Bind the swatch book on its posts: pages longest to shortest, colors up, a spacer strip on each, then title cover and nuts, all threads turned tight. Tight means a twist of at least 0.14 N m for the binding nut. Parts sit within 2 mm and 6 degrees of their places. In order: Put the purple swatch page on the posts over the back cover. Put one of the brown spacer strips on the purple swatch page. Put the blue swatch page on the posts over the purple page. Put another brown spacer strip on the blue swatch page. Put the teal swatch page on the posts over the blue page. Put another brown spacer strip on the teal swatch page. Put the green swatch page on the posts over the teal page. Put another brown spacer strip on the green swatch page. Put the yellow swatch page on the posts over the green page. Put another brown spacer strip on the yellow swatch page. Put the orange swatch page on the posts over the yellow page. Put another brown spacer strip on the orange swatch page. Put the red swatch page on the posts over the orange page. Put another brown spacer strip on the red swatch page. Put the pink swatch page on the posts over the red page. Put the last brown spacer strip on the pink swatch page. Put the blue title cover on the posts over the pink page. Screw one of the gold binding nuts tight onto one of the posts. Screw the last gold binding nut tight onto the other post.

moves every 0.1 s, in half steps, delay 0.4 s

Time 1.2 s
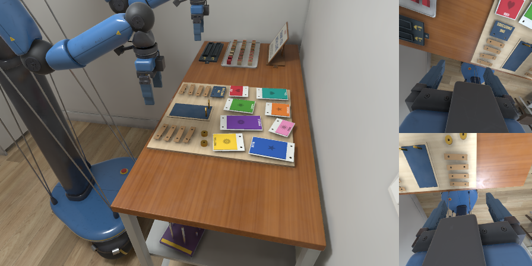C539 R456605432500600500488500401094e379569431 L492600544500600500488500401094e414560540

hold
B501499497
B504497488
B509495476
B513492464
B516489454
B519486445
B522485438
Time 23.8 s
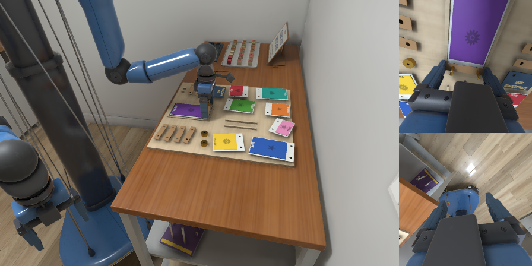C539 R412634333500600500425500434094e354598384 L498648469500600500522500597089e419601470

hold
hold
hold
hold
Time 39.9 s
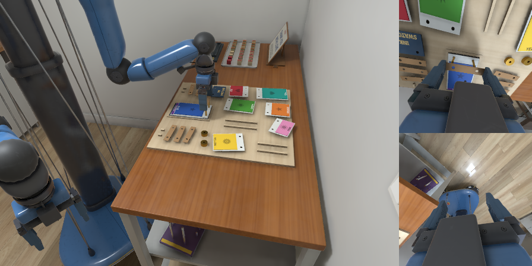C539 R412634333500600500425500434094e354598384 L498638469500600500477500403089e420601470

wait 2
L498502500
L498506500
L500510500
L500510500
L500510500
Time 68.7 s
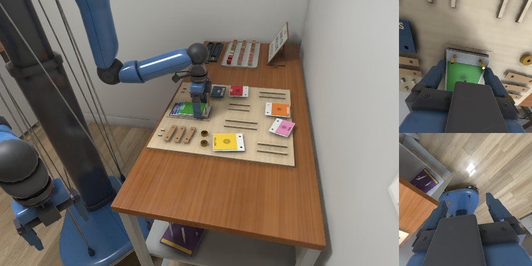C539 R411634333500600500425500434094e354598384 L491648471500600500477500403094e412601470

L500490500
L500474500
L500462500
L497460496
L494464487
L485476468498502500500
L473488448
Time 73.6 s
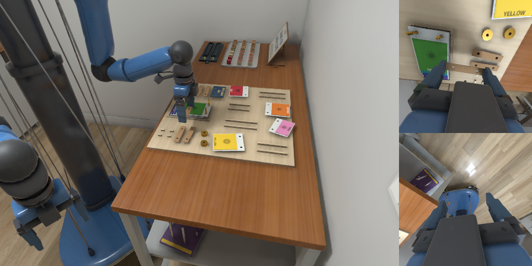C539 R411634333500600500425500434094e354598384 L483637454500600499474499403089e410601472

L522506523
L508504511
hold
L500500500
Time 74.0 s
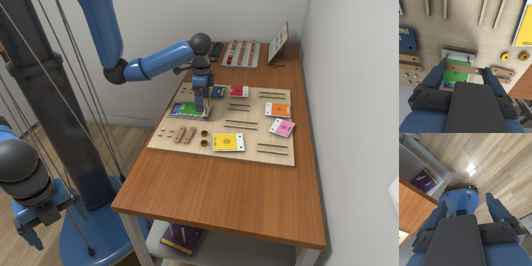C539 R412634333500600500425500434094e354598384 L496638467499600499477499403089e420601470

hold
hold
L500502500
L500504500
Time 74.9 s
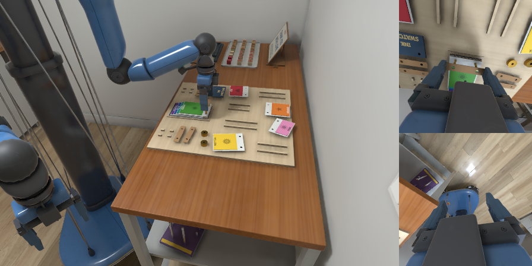C539 R412634333500600500425500434094e354598384 L498639469500600500478500403089e420601470

L498510500
L498510500
L500510500
L500508500
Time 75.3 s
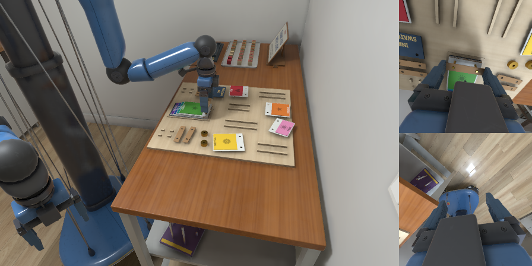C539 R412634333500600500425500434094e354598384 L498641469500600500478500402089e420601470

L500508500
L500510500
L500510500
L500508500
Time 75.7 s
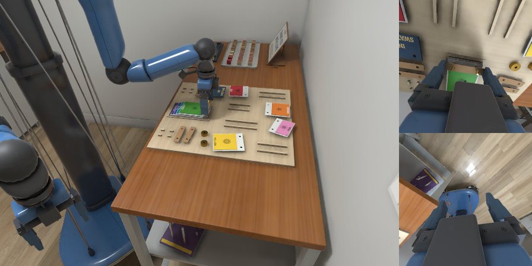C539 R411634333500600500425500434094e354598384 L498644469500600500478500402089e419601470

L498508500
L498508500500500500510
hold
hold
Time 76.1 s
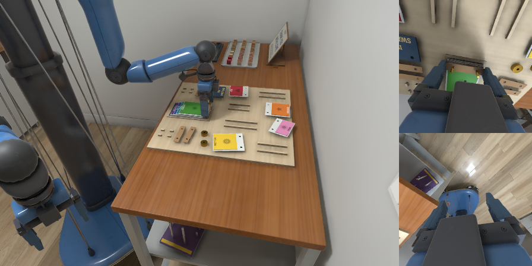C539 R411634333500600500425500434094e354598384 L498646469500600500478500402089e419601470

hold
hold
hold
hold
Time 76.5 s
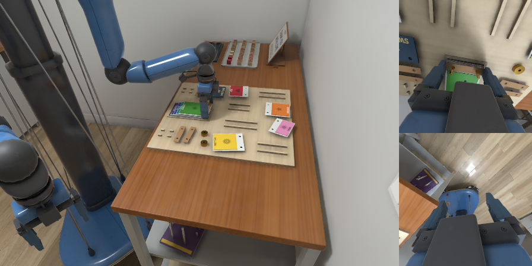C539 R412634333500600500425500434094e354598384 L498647469500600500478500403090e419601470

hold
L502494500
L500488500
L500476500
L500466500
L501462496
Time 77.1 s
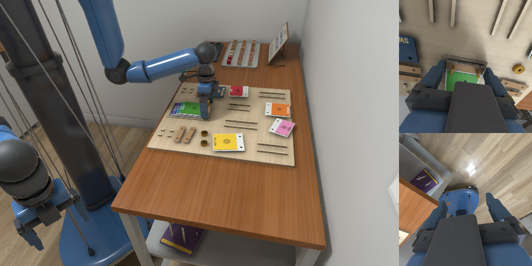C539 R412634333500600500425500434094e354598384 L498646469500600500478500402094e419601470

L504466489
L513478471500496500500
L522490450500494500500
L527500433500492502500
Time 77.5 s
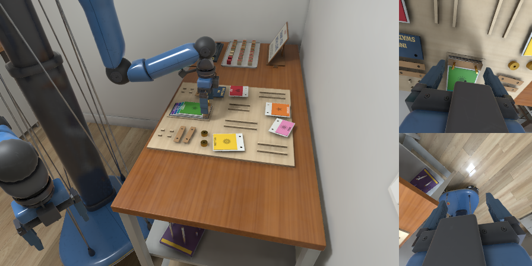C539 R411634333500600500425500434094e354598384 L498640469500600500478500402094e420601470

L533502421500492500500
L536506415500490500500
L536508413498490500500
L534512415498490500500
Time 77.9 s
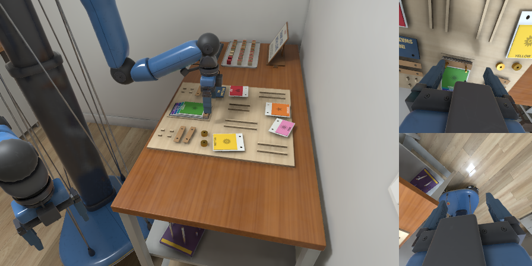C539 R411634333500600500425500434094e354598384 L502637459500600500482500402094e426601469

L534514415498490500500
L533516419500490498500
L532516426500492498500
L525516443498494500500
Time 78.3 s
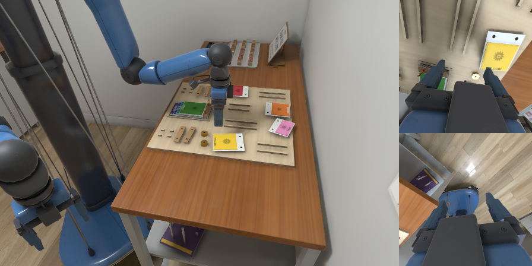C539 R412634333500600500425500434094e354598384 L511639440500600501489500401094e437599464

L516514463498496500500
L507510483
L501506496
L498504500
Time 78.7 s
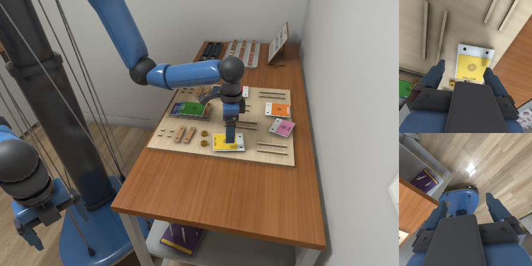C539 R412634333500600500425500434094e354598384 L517643424499600501496501400094e446596457

hold
L500502500
hold
hold
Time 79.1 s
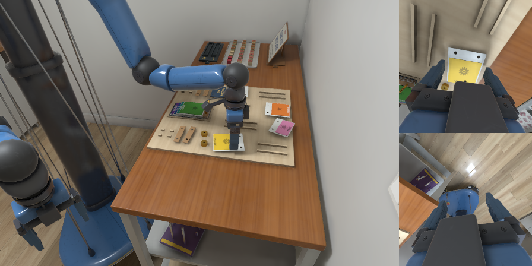C539 R411634333500600500425500434094e354598384 L518645422500600500496500400094e447595456

hold
L500506502
L500512502
L500518500
L500520500500500500496
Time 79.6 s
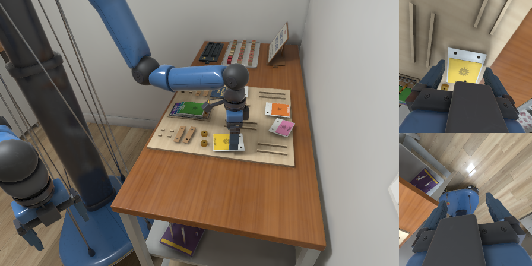C539 R412634333500600500425500434094e354598384 L518645422500600500496500400094e447595456

L500514500
L500506500
L500502500
hold
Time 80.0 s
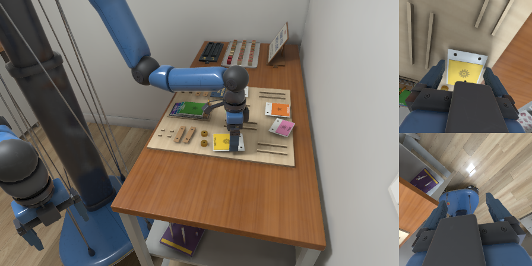C539 R411634333500600500425500434094e354598384 L519648422500600500496500400094e447596456

L498500500500500500496
hold
L500500500500500500496
hold
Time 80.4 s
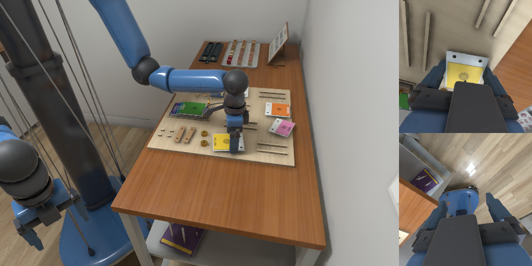C539 R412634333500600500425500434094e354598384 L519650422500600500496500400090e447596456

L500500500500500500505
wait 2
L500496500
L499488504
L492472513
L485460529500502500500
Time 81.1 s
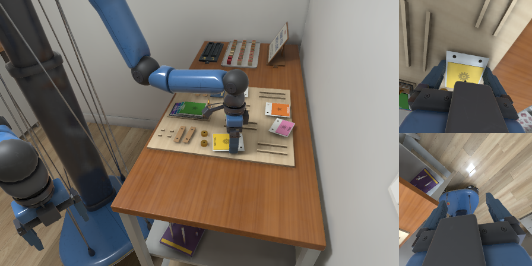C539 R411634333500600500425500434094e354598384 L519650422500600500496500400089e447596456

L474454549500506500500
L463456567500508500500
L456468578500510500500
L453484585502510500500
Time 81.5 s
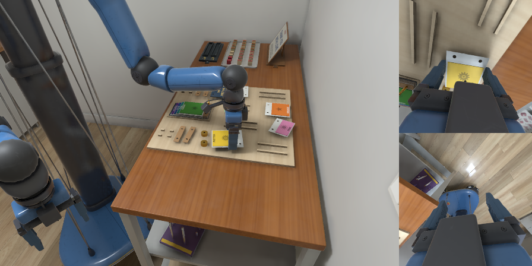C539 R412634333500600500425500434094e354598384 L517644425500600500496500400089e445596458

L454494587502510502500
L454498587500510502500
L453500585500508500500
L453502583502508500500
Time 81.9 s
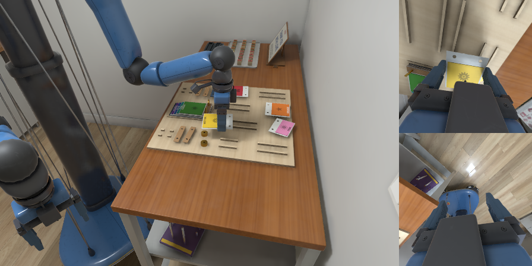C539 R411634333500600500425500434094e354598384 L508637441501600500489500401089e434600465

L456502578502508500500
L463504567502508500500
L475506547502506502500
L486508527
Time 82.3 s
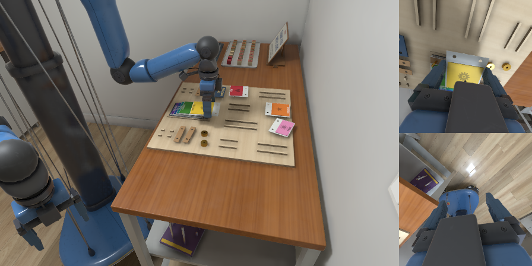C539 R412634333500600500425500434094e354598384 L497637460500600499482499402089e421601470

L496506511500502500500
hold
L500500500500500500500
hold
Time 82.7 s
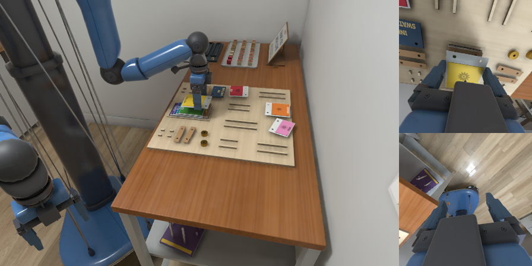C539 R411634333500600500425500434094e354598384 L491638470500600500478500403089e414601470

hold
L500500500
L502504500
L502506500
L500508500
L500508500
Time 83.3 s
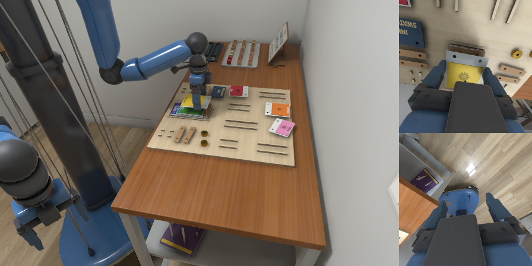C539 R411634333500600500425500434094e354598384 L491639471500600500477500403089e414601470

L500510500
L500510500
L498508500
L498508500
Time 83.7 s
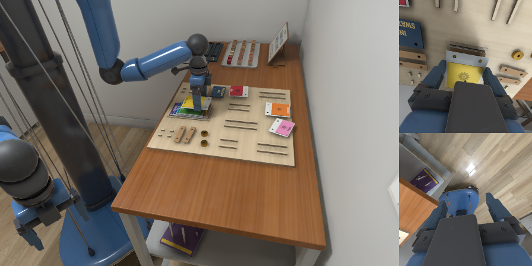C539 R412634333500600500425500434094e354598384 L491640471500600500477500403089e414601470

L500510500
L500510500
L500508500
L500508500
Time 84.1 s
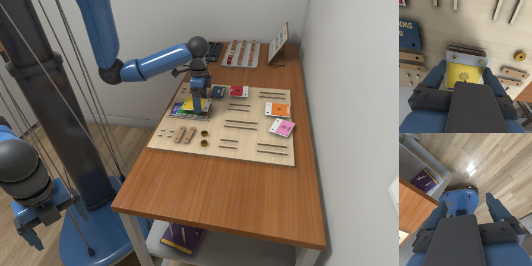C539 R412634333500600500425500434094e354598384 L491642471500600500477500403089e413601470

L500508500
L500508500
L500510500
L500508500500500500510
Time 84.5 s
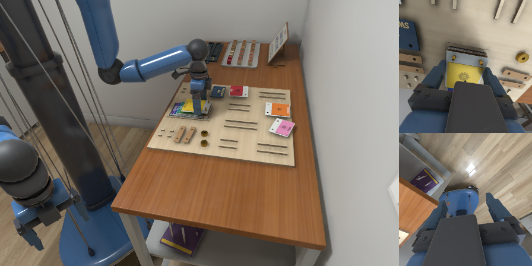C539 R412634333500600500425500434094e354598384 L491645471500600500477500403089e413601470

hold
hold
hold
hold
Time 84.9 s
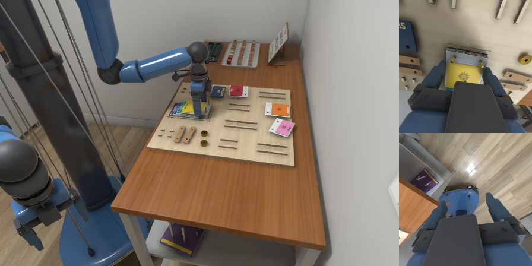C539 R411634333500600500425500434094e354598384 L491647470500600500477500403089e412601470

hold
hold
hold
L500496502
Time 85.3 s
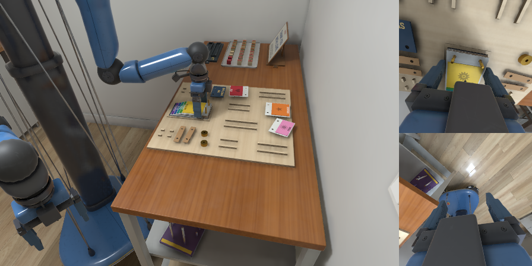C539 R411634333500600500425500434094e354598384 L491647470500600500477500403094e412601470

L500488502
L500476500
L498466498
L497462496
L494466489
L483478472
L472490456
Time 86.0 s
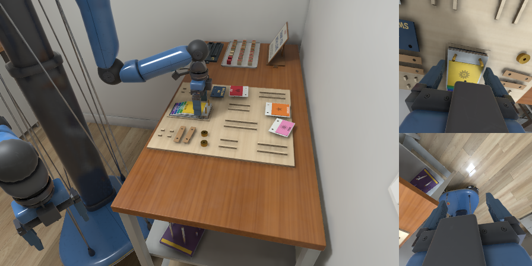C539 R412634333500600500425500434094e354598384 L491643471500600500477500403094e413601470

L463498439500502500500
L459504426500504500500
L455508422
L455512422498502500500
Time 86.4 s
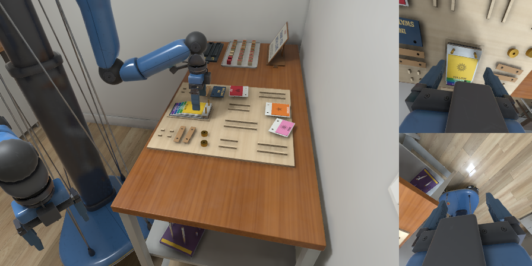C539 R412634333500600500425500434094e354598384 L489637466500600500477500403094e411601470

L457518424498502500500
L460520432498502500500
L469522448
L482520465498502500500
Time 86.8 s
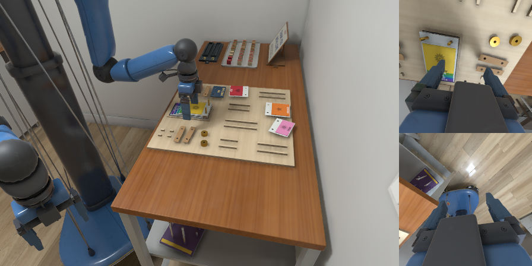C539 R411634333500600500425500434094e354598384 L480638450500600501475501403094e406600474

L491516481
L497512492
L500506500
L500502500
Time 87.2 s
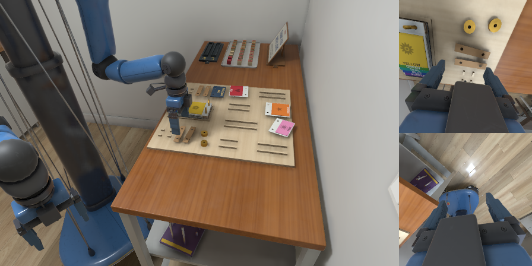C539 R411634333500600500425500434094e354598384 L472642437500600500474500403094e406600478

L500502500
hold
hold
hold
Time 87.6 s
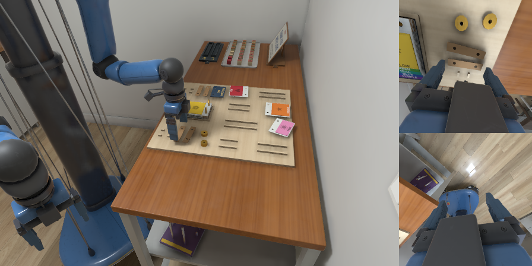C539 R412634333500600500425500434094e354598384 L472644435500600500474500404094e406600478

L500506500
L500514500
L500518502
L500518502500500500496
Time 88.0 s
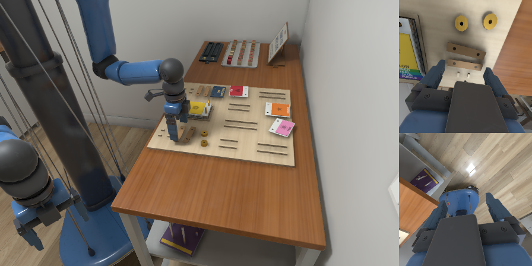C539 R411634333500600500425500434094e354598384 L472645435500600500474500404094e405600478

L500514500
L500508500
L500502500500502500496
hold
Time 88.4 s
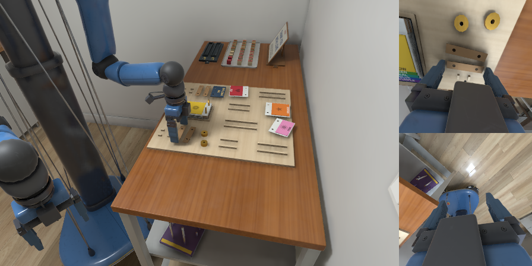C539 R411634333500600500425500434094e354598384 L472648435500600500474500404094e405600478

L500500500500500500496
hold
L500500500500500500505
hold
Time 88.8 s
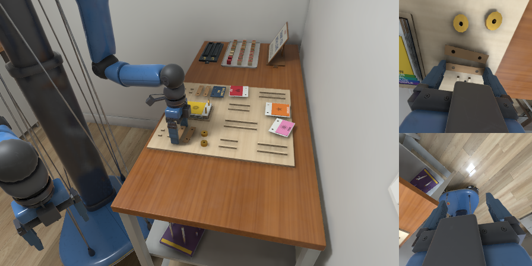C539 R411634333500600500425500434094e354598384 L472649435500600500473500404089e405600479

hold
L500496500
L502488502
L508474511
L518460523500498500500
L533454541
L546456557502498500500
L552468566
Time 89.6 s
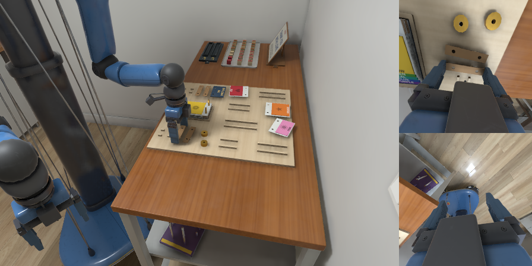C539 R411634333500600500425500434094e354598384 L472648436500600500473500404089e405600478

L554482570502496500500
L557494572
L557500572502498500500
L552502566502498500500
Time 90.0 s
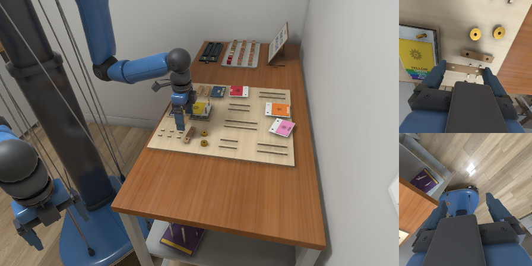C539 R411634333500600500425500434094e354598384 L480638446500600500474500403089e409601473

L546504557500498500500
L533506539500498500500
L518506521
L506504509
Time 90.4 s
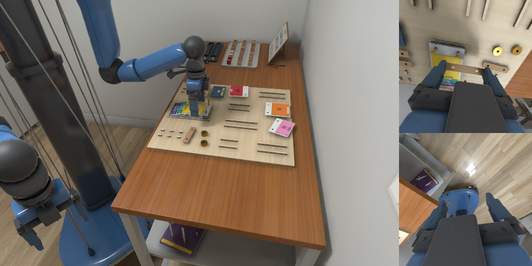C539 R411634333500600500425500434094e354598384 L492637461500600500476500403089e417601470

L503502504
hold
L500500500
hold
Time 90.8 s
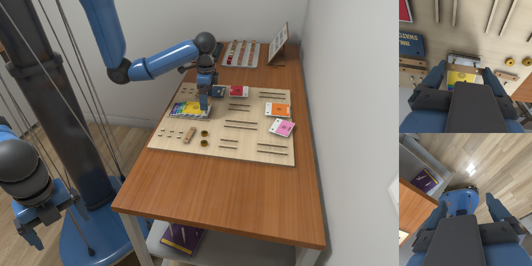C539 R412634333500600500425500434094e354598384 L498638469500600500477500403089e421601470

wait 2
L498504498
L498506498
L500508500
L500510500
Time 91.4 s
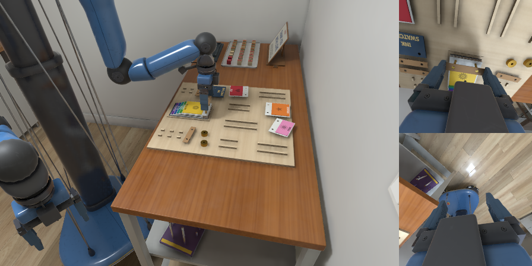C539 R412634333500600500425500434094e354598384 L498638469500600500477500403089e421601470

L500510500
L500508500
L500508500
L498510500
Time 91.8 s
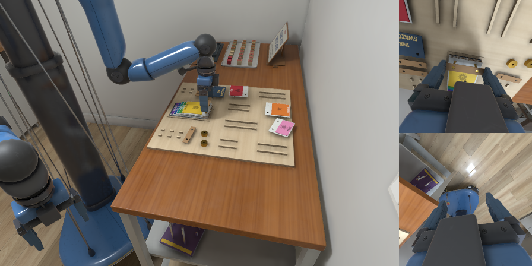C539 R411634333500600500425500434094e354598384 L498640469500600500477500403089e420601470

L498510500
L500510500
L500510500
L500500500
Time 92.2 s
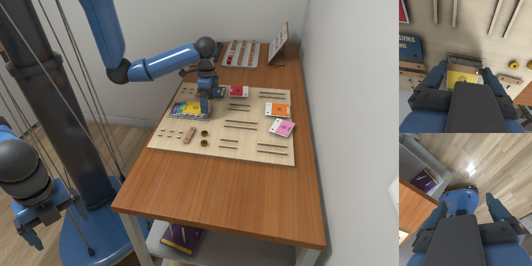C539 R412634333500600500425500434094e354598384 L498643469500600500477500403089e420601470

hold
L500500500
hold
hold
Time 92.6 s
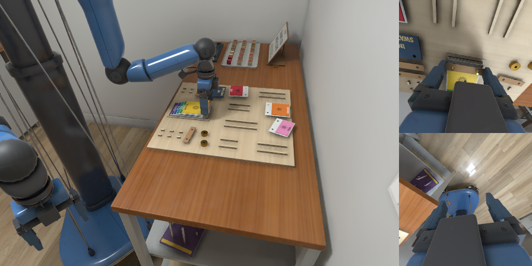C539 R411634333500600500425500434094e354598384 L498643469500600500477500403089e420601470

hold
L500498500
L500496500500498500500
hold
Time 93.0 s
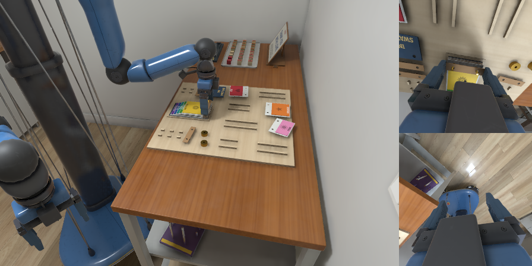C539 R412634333500600500425500434094e354598384 L498643469500600500477500403089e420601470

hold
L498502502
L500506502
L500508500
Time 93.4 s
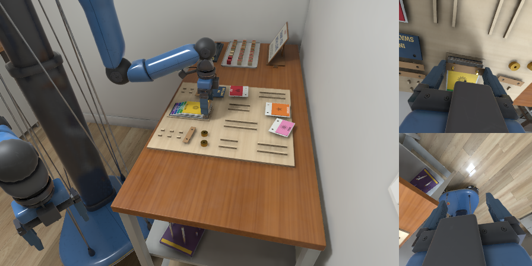C539 R412634333500600500425500434094e354598384 L498643469500600500478500402089e420601470

L500500500
hold
hold
hold
hold
